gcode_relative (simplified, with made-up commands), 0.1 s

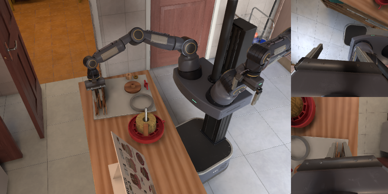R 683 -215 155, 7 36 -93, 98 -20 0, 24. L 180 359 404, 0 0 -100, 0 -100 0, 110. Base. Camera 1014 874 1233, -37 -62 -69, -85 52 0

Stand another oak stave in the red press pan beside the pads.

T1 G91 G1 X4.1 Y-10.9 Z-3.0 A0.7 B-0.2 C-2.7 S23.7
